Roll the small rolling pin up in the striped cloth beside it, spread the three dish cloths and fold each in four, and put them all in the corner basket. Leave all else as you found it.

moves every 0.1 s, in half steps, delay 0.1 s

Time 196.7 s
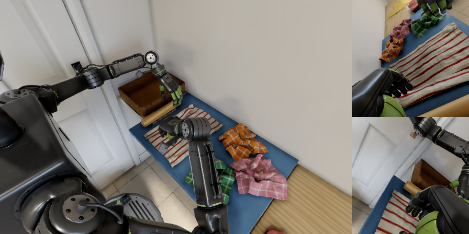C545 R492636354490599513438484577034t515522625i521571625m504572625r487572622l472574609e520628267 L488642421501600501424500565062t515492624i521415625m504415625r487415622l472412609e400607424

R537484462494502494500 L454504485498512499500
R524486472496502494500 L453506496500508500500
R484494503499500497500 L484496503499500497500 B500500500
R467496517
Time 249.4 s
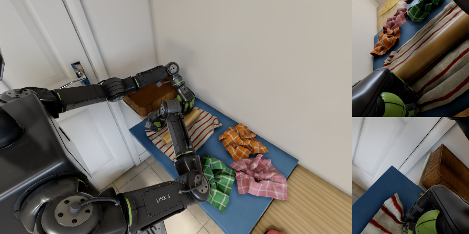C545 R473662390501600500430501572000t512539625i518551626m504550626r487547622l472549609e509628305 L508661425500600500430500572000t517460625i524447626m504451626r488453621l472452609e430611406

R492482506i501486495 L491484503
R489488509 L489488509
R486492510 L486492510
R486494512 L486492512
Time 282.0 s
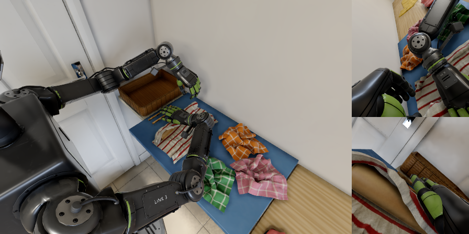C545 R494671402471592525431462562029t555604574i527643597m504653602r482645598l460623585e506631307 L512627414510598514421500561030t515475624i521431625m504430625r488430622l472429609e422607414

hold
Rt501499501
hold
R504508493
R508508488
R514506483
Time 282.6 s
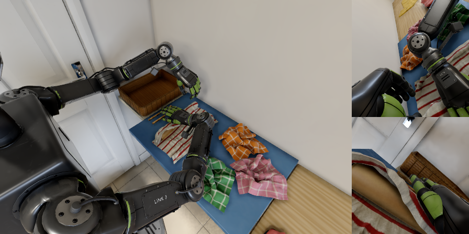C545 R495671401471593525431462562029t556604575i527643597m504653602r482645598l460623585e506631307 L512627415510599514421500561030t515475624i521431625m504430625r488430622l472429609e422607414

R517506480
R519506479
R519504479
R520504477
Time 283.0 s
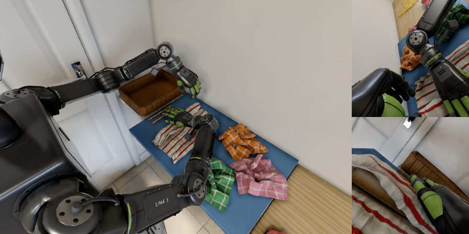C545 R498671398471593525431462562029t556604574i527643597m504653602r482645598l460623585e507631304 L512627414510599514421500561030t515475624i521431625m504430625r488430622l472429609e422607414

R520504477
R519504479
R519504479
R520504477
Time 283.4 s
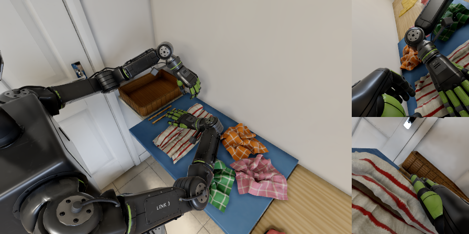C545 R503671394471592525431462562029t555604574i527643597m504653602r482645598l460623585e509631301 L512627414510598514421500561030t515475624i521431625m504430625r488430622l472429609e422607414

R520504477e511496485
R522504478e511494485
R522504478
R519504479501500498500t502498502
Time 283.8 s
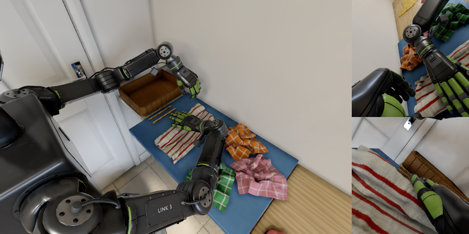C545 R507671390471592525431462562028t555605573i527643597m504653602r482645598l460623585e511630298 L512627414510598514421500561030t515475624i521431625m504430625r488430622l472429609e422607414

R519504479
R519504479t502498503
R519502479
R520502477
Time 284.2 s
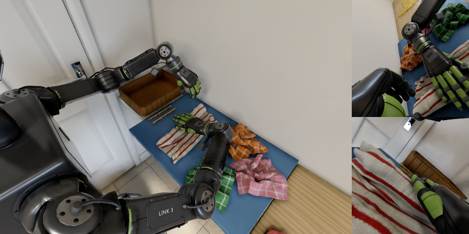C545 R512670386471592525431461562029t556605573i527643597m504653602r482645598l460623585e513630295 L512627414510598514421500561030t515475624i521431625m504430625r488430622l472429609e422607414

R520502477t502497503
R519502479t501497503
R519500479
R519500481t501498503
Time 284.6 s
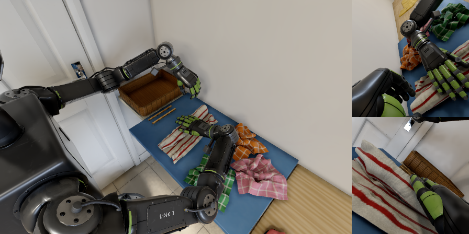C545 R516670382471592525431461562029t555604574i527643597m504653602r482645598l460623585e514630293 L512627414510599514421500561030t515475624i521431625m504430625r488430622l472429609e422607414

R516500482t502498503
R514500483
R511498487
R507498492
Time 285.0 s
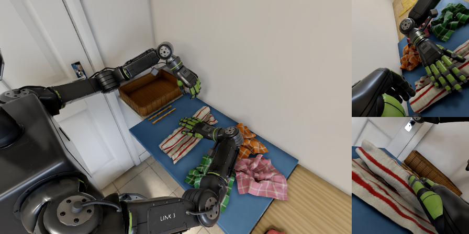C545 R519670379471592525431462561031t557602577i527643597m504653602r482645598l460624584e515629291 L512628414510599514421500561030t515475624i521431625m504430625r488430622l472429609e422607414

Rt499502498
Rl500498502
hold
Rt499501499
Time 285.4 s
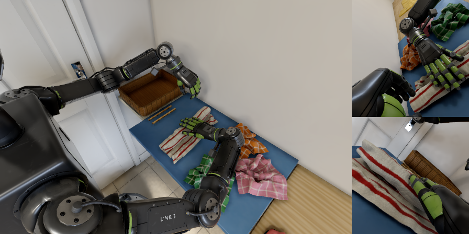C545 R520670379471592525431462561030t557603575i527644597m504653602r482645598l460624584e515629291 L512627414510598514421500561030t515475624i521431625m504430625r488430622l472429609e422607414

R499496497t501500500l500498503
R499488497
R498480499t499500500
R495472503t497501500
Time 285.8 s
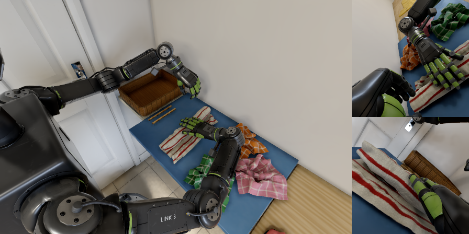C545 R520669379472593525431462562030t558603575i527643597m504653602r482645598l460622586e516629291 L512628414510599514421500561030t515475624i521431625m504430625r488430622l472429609e422607414

R489470507t496502500l500500499
R484476512t499501500l500501498
R481482515t499500500
R484486512t501500500l500501499
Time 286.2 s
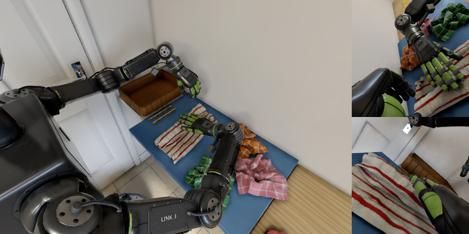C545 R517664381472593525431462562029t555604575i527643597m504653602r482645598l460622585e516628291 L512627414510598514421500561030t515475624i521431625m504430625r488430622l472429609e422607414

R487490506
hold
hold
hold
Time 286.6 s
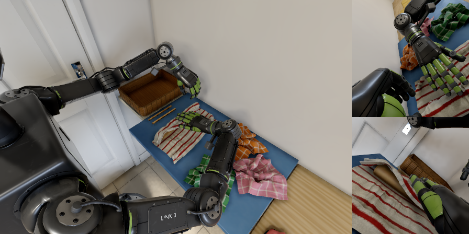C545 R516663382472593525431462562029t556604574i527643597m504653602r482645598l460623585e516628292 L512627414510599514421500561030t515475624i521431625m504430625r488430622l472429609e422607414

hold
hold
R501498498
hold
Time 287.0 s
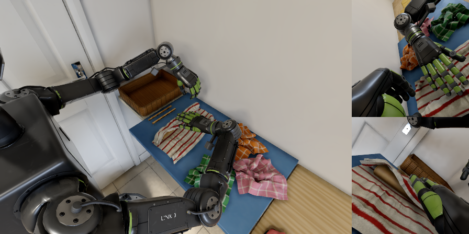C545 R516663382472593525431462562029t556604574i527643597m504653602r482645598l460623585e516628292 L512627414510599514421500561030t515475624i521431625m504430625r488430622l472429609e422607414

hold
hold
R487498506
R478498516
R467500525e495498517
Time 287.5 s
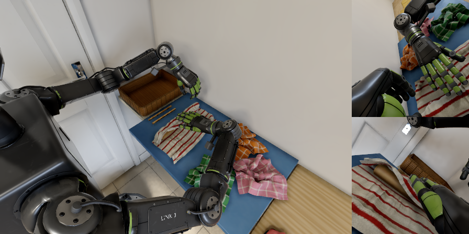C545 R515663383472592525431462562029t556604574i527643597m504653602r482645598l460623585e515628293 L512627414510599514421500561030t515475624i521431625m504430625r488430622l472429609e422607414

R461500531
R456498534499500497500
R456498534
R457498535
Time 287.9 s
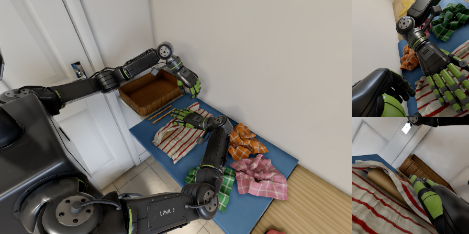C545 R507663390472593524431463562029t556604574i527643597m504653602r482645598l460623585e513628297 L512628414510599514421500561030t515475624i521431625m504430625r488430622l472429609e422607414

R458500533
R458500533
R458502533501500498500
R460508533
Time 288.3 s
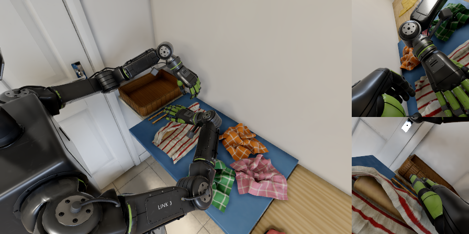C545 R498664398473593524430463562029t556604574i527643597m504653602r482645598l460623585e510629303 L512628415510599514421500561030t515475624i521431625m504430625r488430622l472429609e422607414

R465516531
R476524522500500500500
R486530512
R494528504
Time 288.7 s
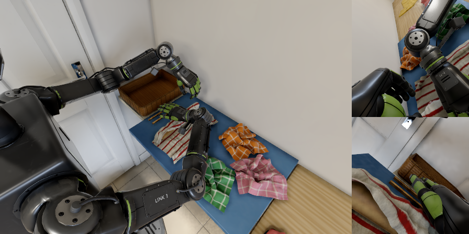C545 R492667403473593524430464562029t556604574i527643597m504653602r482645598l460623585e506630307 L512628415510599514421500561030t515475624i521431625m504430625r488430622l472429609e422607414

R498522499
R499512497
R499506496
hold
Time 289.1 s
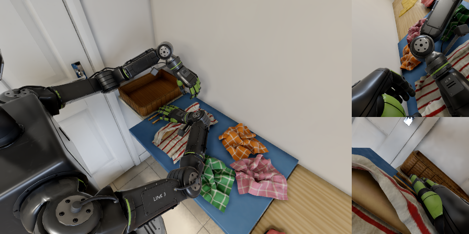C545 R491672404473593524430464562029t555604574i527643597m504653602r482645598l460623585e504631309 L512627414510598514421500561030t515475624i521431625m504430625r488430622l472429609e422607414

hold
R505506491
R511504487
R516504482
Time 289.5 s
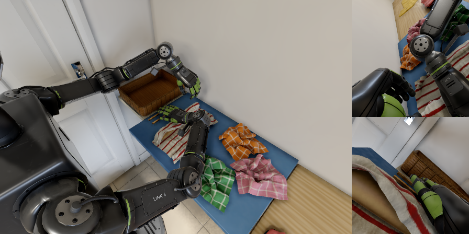C545 R492672403473593524430464562029t555604574i527643597m504653602r482645598l460623585e505631308 L512628415510599514421500561030t515475624i521431625m504430625r488430622l472429609e422607414

R519506479
R522506478
R522506476
R524506476e514496483
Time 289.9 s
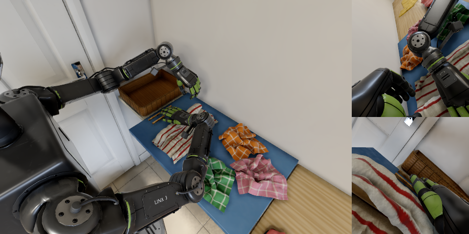C545 R496671400473593524430464562029t555604574i527643597m504653602r482645598l460623585e507631305 L512627414510598514421500561030t515475624i521431625m504430625r488430622l472429609e422607414

R522508476500500500500
R524508476
R522508476
R522508478
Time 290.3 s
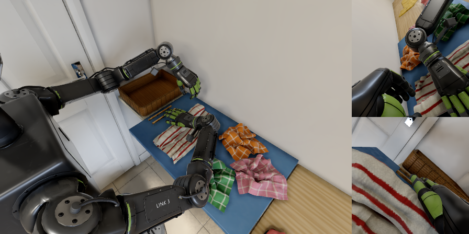C545 R501671396473593524430464562029t556604574i527643597m504653602r482645598l460623585e509630303 L512627414510598514421500561030t515475624i521431625m504430625r488430622l472429609e422607414

R520506477
R522506478t500499501
R522506476
R522506476t500498502
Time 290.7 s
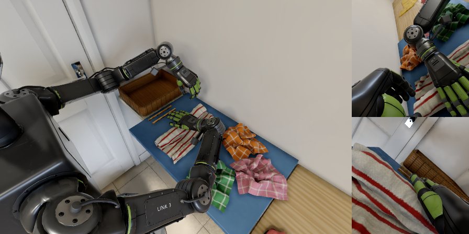C545 R506671392473593524431464562028t555605573i527643597m504653602r482645598l460623585e511630299 L512627414510598514421500561030t515475624i521431625m504430625r488430622l472429609e422607414

R522506476t500499503
R522506476t501498503
R522506476t499499503
R522506478t500498503
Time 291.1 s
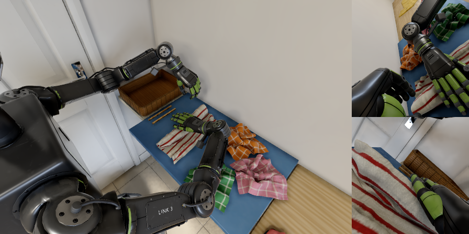C545 R510670388473593524431463562029t555605573i527643597m504653602r482645598l460623585e512630297 L512627414510598514421500561030t515475624i521431625m504430625r488430622l472429609e422607414

R522506478
R522506478t500498504
R522506478t499498504
R522506476
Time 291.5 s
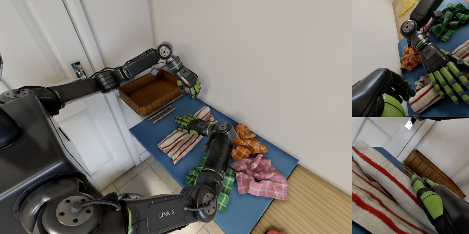C545 R514670384472593524431463562029t556604573i527643597m504653602r482645598l460623585e514630294 L512627414510598514421500561030t515475624i521431625m504430625r488430622l472429609e422607414

R524506476t499498505
R524506476t500497505
R522506478t500497505
R522508478t500497505
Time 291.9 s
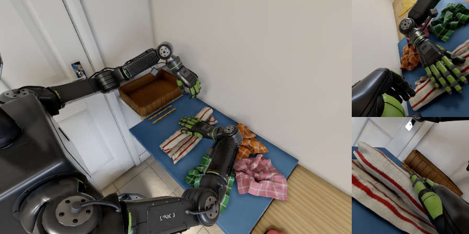C545 R519670380472593524431463562029t555604574i527643597m504653602r482645598l460623585e515629292 L512627414510598514421500561030t515475624i521431625m504430625r488430622l472429609e422607414

R522506478
R522504478
R519504479
R519502479t499499502
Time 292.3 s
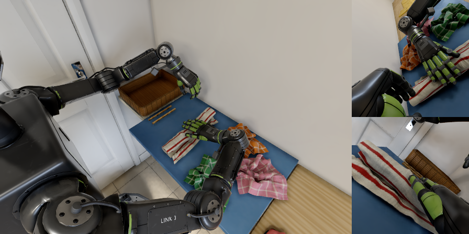C545 R524670375472593525431463562032t556602578i527644597m504653602r482645598l460624583e517628290 L512627414510599514421500561030t515475624i521431625m504430625r488430622l472429609e422607414

R519500479t499500499l500498502
R519500479t500502497i500499501l500498503
R519500481t500502496l500498503
R516500484i500498502
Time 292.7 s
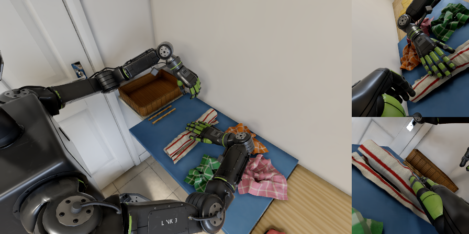C545 R528670372473593525430463562031t556603576i527645595m504653602r482645597l460624584e517628288 L512627414510598514421500561030t515475624i521431625m504430625r488430622l472429609e422607414

R510500488l500497503
R504500493i499497503r500499501
hold
hold
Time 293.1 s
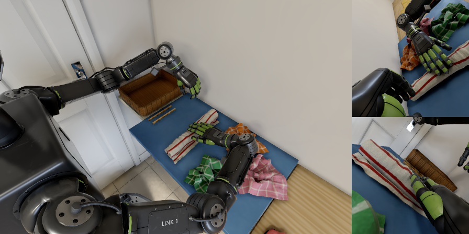C545 R530670370473593525430463562030t555604574i527644596m504653602r482645597l460622586e518627288 L512627414510598514421500561030t515475624i521431625m504430625r488430622l472429609e422607414

R499488496i499497503e508490496
R495476496r501499500l499499501
R477478495l500501499
R454488492i500501499r500501499
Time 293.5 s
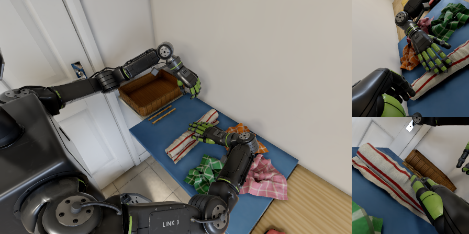C545 R528667370473593524430464562028t555604574i526641598m504653602r483644598l460621587e519626285 L512628414510599514421500561030t515475624i521431625m504430625r488430622l472429609e422607414

R442496490
R438498491i501502499l500501499
R437500493498500499500
R437502493
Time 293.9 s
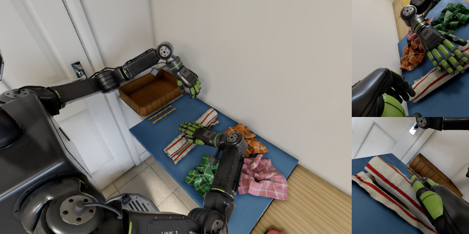C545 R515667368474594523430465562030t555604574i527644597m504653602r482645597l460623585e517631277 L512627414510599514421500561030t515475624i521431625m504430625r488430622l472429609e422607414

R438502491
R438502491500500500500i500500499
R448506492
R460510494i500500499e495506488
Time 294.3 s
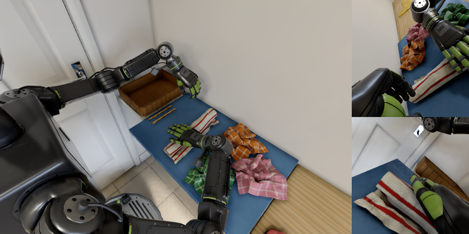C545 R503668366474594523430466563029t555604574i527643597m504653602r482645597l460623585e515635272 L512627414510599514421500561030t515475624i521431625m504430625r488430622l472429609e422607414

R476518497500500500500
R492520498
R502514494
R509506490
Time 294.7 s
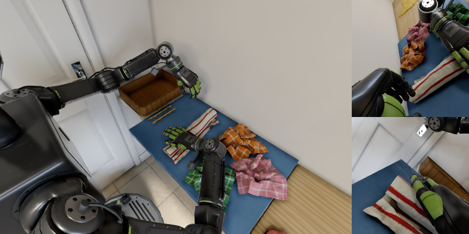C545 R500671366474594523430465563029t555604573i527643596m504653602r482645597l460623585e514635270 L512627414510598514421500561030t515475624i521431625m504430625r488430622l472429609e422607414

R516504484
R521504479t500499502
R524504478
R524504478t501499502
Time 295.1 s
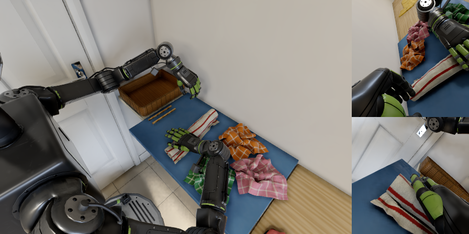C545 R504671362474594523430465563029t556604573i527643596m504653602r482645597l460623585e515635268 L512628414510599514421500561030t515475624i521431625m504430625r488430622l472429609e422607414

R524504478t502498503
R524502478t499499503
R523500480
R523500480t496500502
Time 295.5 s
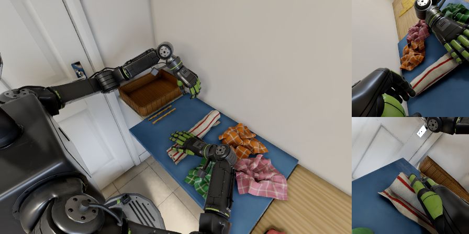C545 R509671358474594523430465562030t558603575i527643596m504653602r482645597l460623585e516634265 L512628414510599514421500561030t515475624i521431625m504430625r488430622l472429609e422607414

R524498478t497501501
R521498479
R519498479t498501500
R521498479l500499501
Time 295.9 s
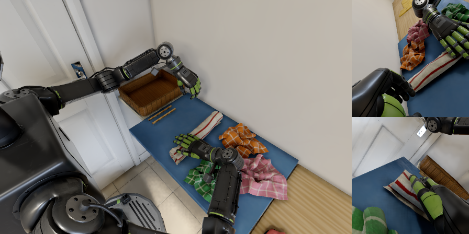C545 R514671354474594523430465562030t556603576i527643596m504653602r482645597l460624584e516633263 L512627414510598514421500561030t515475624i521431625m504430625r488430622l472429609e422607414

R521498481
R516500482t499501499
R513500485t500501499r500499501l499497503
R510502488t501500499
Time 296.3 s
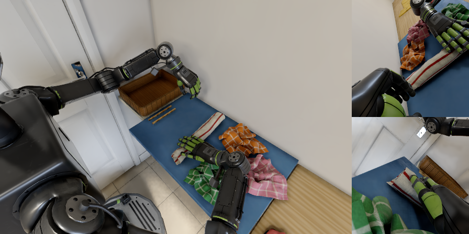C545 R518670350474594524430465562029t555604575i527643596m504653602r482646597l460625583e517632261 L512627414510598514421500561030t515475624i521431625m504430625r488430622l472429609e422607414

Rl499496504
Rl499496505
hold
Rl500495506
L499498497t500507500i500493500m500494500r500494500l500493500
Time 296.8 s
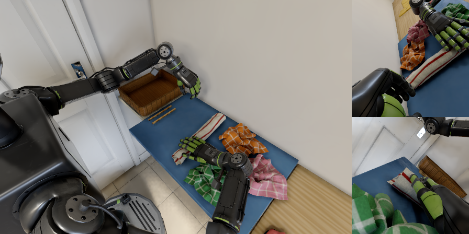C545 R519670349474594524430465562029t556604574i527643596m504653602r482645597l460625583e517632260 L512627414510598514421500561030t515475624i521431625m504430625r488430622l472429609e422607414

L503502484497502501500t500519500i500482500m500483500r500487500l500482500
Rl499495506 L508508469494504504500t500520500i500480500m500482500r500481500l501484500
Rl499494506 L515512452492506506500m500486500
L519514441491506508500l501495498
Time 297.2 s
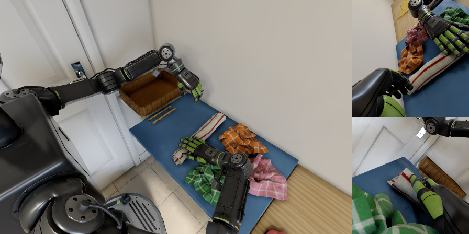C545 R519670350474593525430464562029t556604574i527643596m504653602r482645597l460624584e517632260 L514629408508599510422500563068t515495624i521411625m504412626r488412622l473411609e425607412

Rr501499501 L521516435489506509500r500497499
Rl500494506 L521516435489506509500
Rr500500501 L522518438491506508500l499497499e534496473
Rr500501500 L522520438492506506500
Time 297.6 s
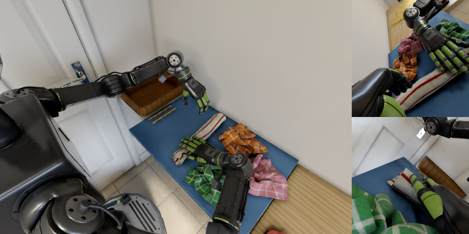C545 R519670349474593525430464562029t556604574i527643596m504653602r483644598l460623584e517632260 L518633396502600503425500566072t515497624i521410625m504410626r488409621l473411609e430608407

L521524442
Rr500499500l499494506 L518532443
L517532447500500500500
L515526452
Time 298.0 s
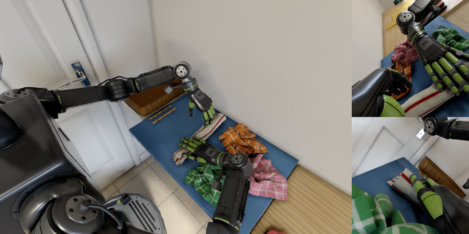C545 R519669350474593525430464561029t556604574i527643596m504653602r483645598l460622585e517632260 L524640382500600500426500568072t515497624i521410625m504410626r488409621l473409609e436610400

Rr500499500 L513522464
Rr500499499 L509518473
Rr500499499 L504508487
Rr500499498l500496505
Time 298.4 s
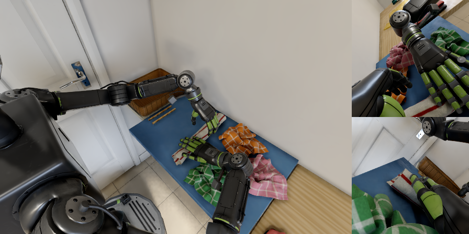C545 R519669349474593525430464561029t556604574i527643596m504653602r483644599l460622586e517632260 L526644376500600500426500568072t515497624i521410625m504410626r488409621l473409609e438612397

hold
Rr499501495
Rr499501498
Rr500500502
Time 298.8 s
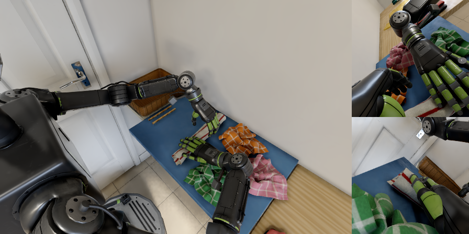C545 R519670349474593525430464562029t556604574i527643596m504653602r482644595l460624584e517632260 L526644376500600500426500568072t515497624i521410625m504410626r488409621l473409609e438612397

Rr500500502
Rr501499503 L496504501
Rr500501500l499494506 L495512503
L492522504
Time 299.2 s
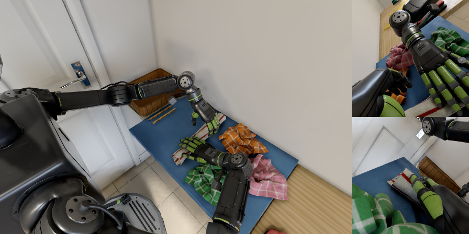C545 R519670349474593525430464562029t556604574i527643596m504653602r482645598l460624585e517632260 L526645376500600500426500568072t515497624i521410625m504410626r488409621l473409609e438613397

Rl499493507 L492530504
L492534504
L495536503
Rr500499500 L497538501
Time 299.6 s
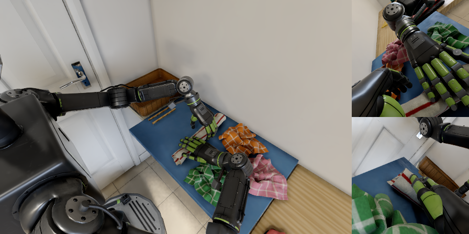C545 R519670349474593525430464561029t556604574i527643596m504653602r482645597l460623585e517632260 L525652377500600500426500568072t515497624i521410625m504410626r488409621l473409609e436617396

L498536499
L498530499
Rl500493506 L498522499
L498512499
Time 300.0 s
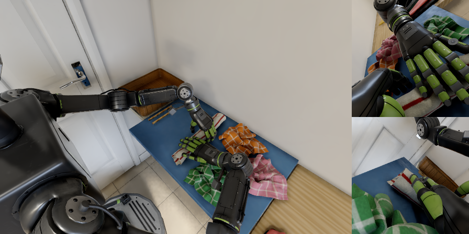C545 R519670349474593525430464561029t556604574i527643596m504653602r482644597l460623585e517632260 L525659377500600500426500568072t515497624i521410625m504410626r488409621l473409609e435620395

hold
hold
Rl500494507 Lt500497500i500502500m500501499r500502500l500501500
Lt500494500i500506500m500505499r500506500l500505501
L497498501t500494500m500505500l500504500
